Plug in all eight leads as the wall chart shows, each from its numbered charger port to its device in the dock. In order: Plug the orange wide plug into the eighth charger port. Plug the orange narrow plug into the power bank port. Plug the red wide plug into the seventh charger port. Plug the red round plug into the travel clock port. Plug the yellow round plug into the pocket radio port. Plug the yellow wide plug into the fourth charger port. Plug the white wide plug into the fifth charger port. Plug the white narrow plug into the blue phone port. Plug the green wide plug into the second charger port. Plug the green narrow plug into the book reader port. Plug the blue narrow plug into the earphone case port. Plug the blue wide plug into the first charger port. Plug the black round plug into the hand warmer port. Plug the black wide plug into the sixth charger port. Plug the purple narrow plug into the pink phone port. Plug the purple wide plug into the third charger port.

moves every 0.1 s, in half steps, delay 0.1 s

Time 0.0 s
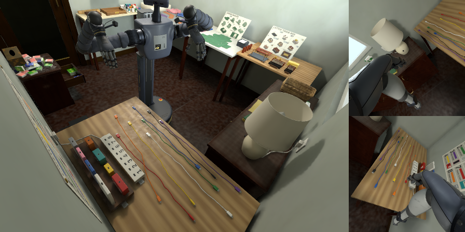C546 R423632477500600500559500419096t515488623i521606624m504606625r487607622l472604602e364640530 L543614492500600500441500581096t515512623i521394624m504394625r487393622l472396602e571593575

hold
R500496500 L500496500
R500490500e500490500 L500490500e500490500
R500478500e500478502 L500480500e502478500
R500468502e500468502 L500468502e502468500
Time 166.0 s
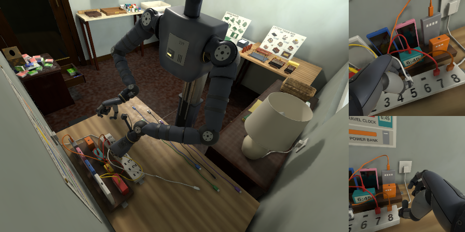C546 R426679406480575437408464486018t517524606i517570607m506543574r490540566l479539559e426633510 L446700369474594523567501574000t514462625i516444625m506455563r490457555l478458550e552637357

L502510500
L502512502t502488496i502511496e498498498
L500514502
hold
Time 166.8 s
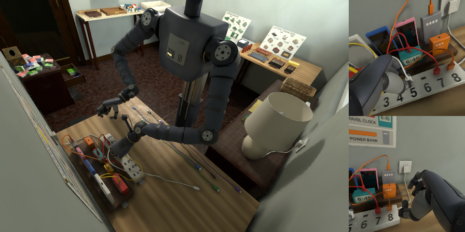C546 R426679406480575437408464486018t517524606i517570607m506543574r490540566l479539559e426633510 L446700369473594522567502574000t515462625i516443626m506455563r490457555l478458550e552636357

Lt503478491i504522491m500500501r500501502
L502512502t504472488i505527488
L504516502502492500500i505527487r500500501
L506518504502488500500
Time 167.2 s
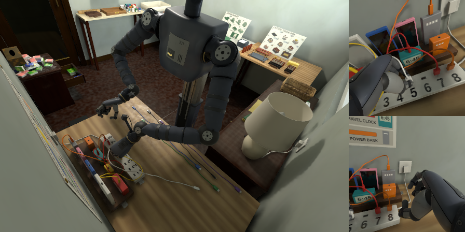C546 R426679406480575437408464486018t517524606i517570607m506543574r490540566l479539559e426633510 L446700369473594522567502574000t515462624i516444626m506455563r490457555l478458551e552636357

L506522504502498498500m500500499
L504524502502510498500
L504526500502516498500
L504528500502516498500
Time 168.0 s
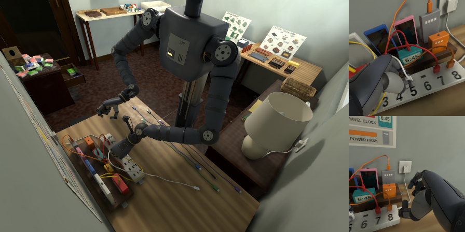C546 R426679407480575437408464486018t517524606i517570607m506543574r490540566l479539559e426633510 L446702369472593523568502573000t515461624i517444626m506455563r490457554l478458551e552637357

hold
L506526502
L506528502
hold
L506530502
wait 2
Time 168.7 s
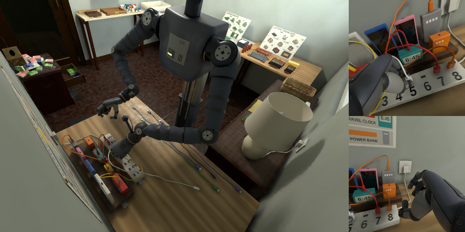C546 R426679407480575437408464486018t517524606i517570607m506543574r490540566l479539559e426633510 L446702369473594522567502574000t515461624i517444626m506455563r490457554l478458551e552638358

L504518502t502476490i503523489m500500501l501501500
L500508502t501493496i501507496m500500502r500501504l501502502
L498506502t500513500i498489499m500501506r500502509l501502506
L498502500t500519500i498482500m500501510r500502508l501502507
L500502500t500520500i498481500r500501507
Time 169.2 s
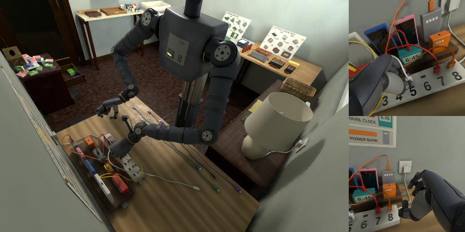C546 R426679406480575437408464486018t517524606i517570607m506543574r490540566l479539559e426633510 L446702369474594522567501574000t515464624i517442625m506456565r490459557l478460553e552638358

Lt500510500i498486500m500500505r500500506l501500503
Li499492499r500500506
L498504498i499496500r500500506
L504488494i500499500r500500507
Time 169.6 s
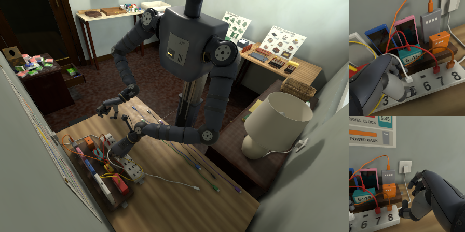C546 R426679406480575437408464486018t517524606i517570607m506543574r490540566l479539559e426633510 L446702369474594522567501574027t515481624i514421625m506456574r490460563l479461559e552637358

L511470489i500501500r500499507
L523458488i500503500r499498506e526476470
L533452488i500503500
L546448491i500503500r500499498
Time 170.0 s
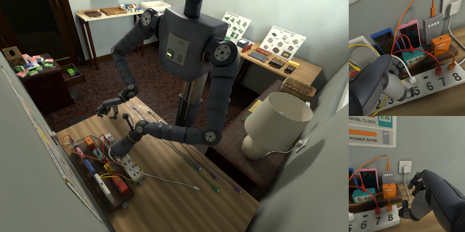C546 R426679406480575437408464486018t517524606i517570607m506543574r490540566l479539559e426633510 L449696368474594523567501574027t515481624i514421625m506456574r490460570l479461559e555635355

L552448495i501503500r500499497
L548458497
L534470498r500500498
L518486497
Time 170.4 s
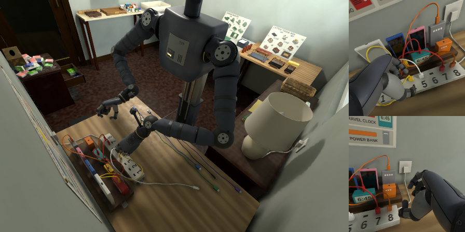C546 R426679406480575437408464486018t517524606i517570607m506543574r490540566l479539559e426633510 L459686366474594523567501574025t515481624i515425625m506456574r490459568l479461559e565630350

L504496500
Lr500501499
Lr500501499
hold
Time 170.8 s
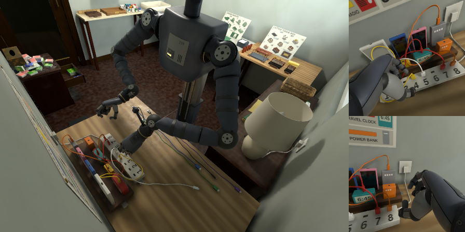C546 R426679406480575437408464486018t517524606i517570607m506543574r490540566l479539559e426633510 L461684366474594523567500574025t515481624i515425625m506456574r490459567l479461559e567629349

Lt500503501i500496502
Lt499512502i499486502
Lt500523501i500476500
Lt500525498i500477497
Lt501518497i501485497
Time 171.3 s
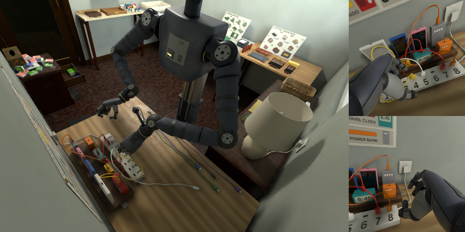C546 R426679406480575437408464486018t517524606i517570607m506543574r490540566l479539559e426633510 L461684366474594523567500574046t515494626i515410627m506456574r490460567l479461559e567629349

hold
hold
hold
Ri500500501
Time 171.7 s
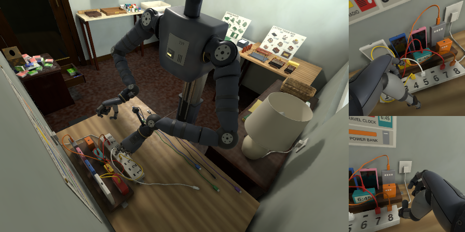C546 R426679406480575437408464486018t517524606i517570607m506543574r490540566l479539559e426633510 L461684366474594523567500574071t515512623i515395624m506456574r490460567l479461559e567629349

Rt500498504i499503506
Rt501489514i498514515
Rt500477517i498527515
Rt499470512i500529508
Rt500477503
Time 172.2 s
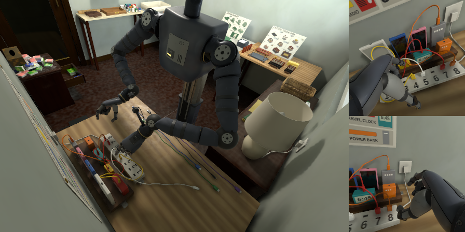C546 R426679406480575437408464486047t517506623i514594624m506543574r490540566l479539559e426633510 L461684366474594523567500574071t515512623i515395624m506456574r490460567l479461559e567629349

Rt499489499
Rt498495499
hold
hold
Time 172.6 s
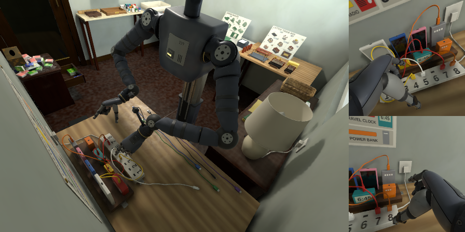C546 R426679406480575437408464486071t515488623i516605624m506543574r490540566l479539559e426633510 L461684366474594523567500574071t515512623i515395624m506456574r490460567l479461559e567629349

R514490495501500490500t500511501i500494501 L531492488498500498500t500495501i500505501
R527478488503500482500i499488501 L563484476496500494500t500489501i500511501e553468481
R539468481504500474500t500512501i499488501 L588478466493500492500t499486501i499513501e571454477
R545464479504502470500t500512500i500492499 L598476462491498493500t499488497i499513493e581446481
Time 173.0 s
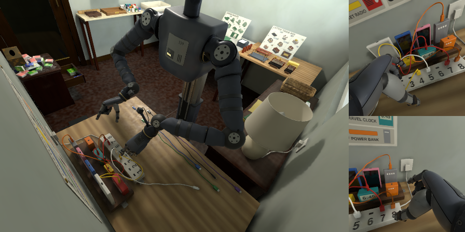C546 R429677405487578438405472485055t515498624i515594626m506543574r490540566l479539559e426633510 L469682363476595521567500574058t516504624i515404625m506456574r490460567l479461559e573626347

R547460477504502466500t500513500i500492499 L602476459491498491500t500489491i500513486
R547462479506500466500t500512500i500490500 L602474461493500490500t501487483i501512484
R545464479506500466500t500511500i500488500 L600474461493500490500i502510490
R545462479504502468500t500510500i500488500e498506462 L600474461493500490500t501489491i502510496
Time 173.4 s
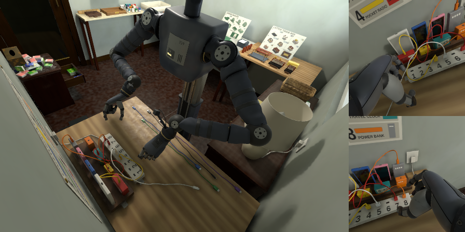C546 R440669400506581441401497486035t515513624i515582626m506543574r490540566l479539559e425634504 L492676355482597515567501575032t516486612i516422610m506456574r490460566l479461559e591613344

R547462479504502468500t500509500i500488500e497506458 L602474461493500490500t501490497i501509499
R545464479506500466500t500508500i500494500 L602474461491498491500t501490499
R545464477506500466500t500502500i500495500 L602476461491498489500t501492500i501505500
R545464477504502466500t500503500 L600476461491500489500t499503499i500502499r500500499
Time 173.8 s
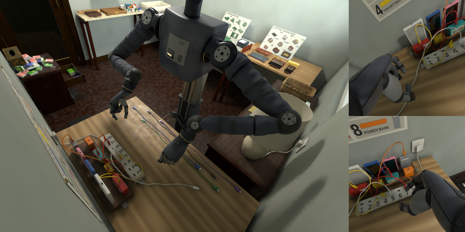C546 R451661396525579444403522487018t515524625i515570626m506543574r490540566l479539559e425636496 L514671346489599509566501575015t517475607i517432608m506456574r490460566l479461559e608596346

R545464479504502466500t500503499i500494499 L600482461493500490500t500499498i501507497m500500498r500500497l500500498
R545464479504500466500t500502500i500499500 L602496461493498490500t500500499i500502500m500500501r500500499l500500501
R547464479504500468500e511506455 L600520461493498492500t501498501i500500501m500500501r500500501l500500501
R545466479506500468500i500502500e511506455 L596540462496500494500t500498501
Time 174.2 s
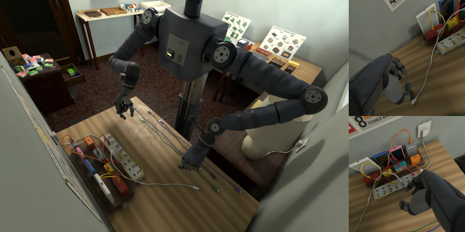C546 R461653392544572446412546489014t515526624i515566625m506543574r490540566l479539559e428638487 L535668338496600503565500576012t517473605i518437607m506457574r490460565l479461559e620577353

R541468479506502468500e515506457 L590554464498500496500t500496499i501505498m500500498r500500499l500500499
R539472481504502472500 L584558466498500496500t500498500i500500501m499500500r500499500l500501500
R529478486503500478500 L569550476498500496500i499499501m500500501r500500501
R519486491501500486500 L549536483498500496500i499497501m500500501r500500501l500500501
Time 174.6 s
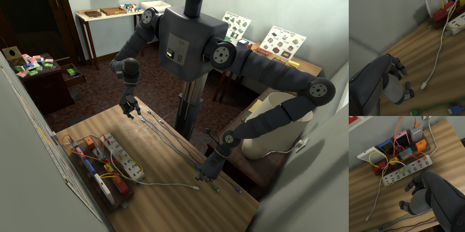C546 R471646388558563448424564492015t515526625i515568625m506543574r490540566l479539559e431640478 L554680331499600501565500576008t517470606i518437607m506457574r490460566l479461559e622570356

R508492497499500492500 L526518492
R502498500
hold
hold
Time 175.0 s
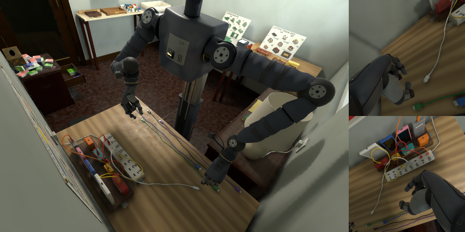C546 R473645387561560448427568493015t515526625i515568625m506543574r490540566l479539559e433640476 L559683329500600501565499576010t517471606i517435608m506457574r490460566l478461560e622571356

hold
hold
L496520498500488500500
L492540499500476500500
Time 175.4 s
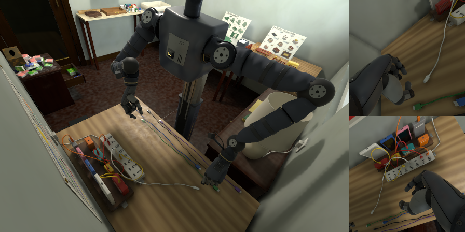C546 R473645387561560448427568492015t515526625i515568625m506543574r490540566l479539559e433640476 L559683329500600501565499576010t517471606i517435608m506457574r490460566l478461560e622571356

L490554499500468500500
L492560497498464500500
L492562497498464500500
L492558497500466500500
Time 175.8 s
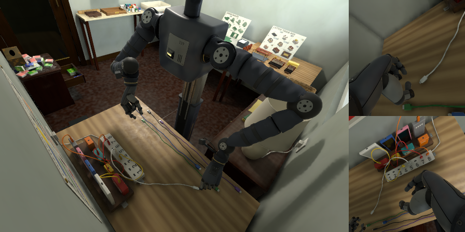C546 R472645387561560448427568493015t515526625i515568625m506543574r490540566l479539559e433640476 L557695329500600500545500590010t517471606i517435608m506457574r490460566l478461560e619582352

L492546499500472500500
L494532498500480498500
L496516500500490498500
L498506500
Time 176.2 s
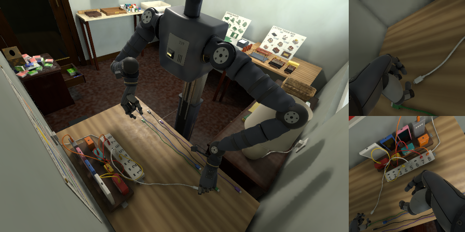C546 R472645387561560448427568492015t515526625i515568625m506543574r490540566l479539559e433640476 L556704328500600501528499596010t517471606i517435608m506457574r490460566l478461560e614593350

hold
hold
L496522504498498500500
L492542507e478534493
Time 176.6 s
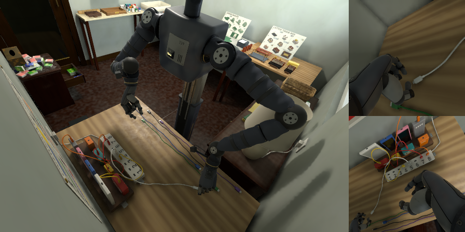C546 R473645387561560448427568492015t515526625i515568625m506543574r490540566l479539559e433640476 L556705328500600500527500596010t517471606i517435608m506457574r490460566l478461560e613594350

L492544505500498500500
L492534501500498500500
L496528504
L500522502
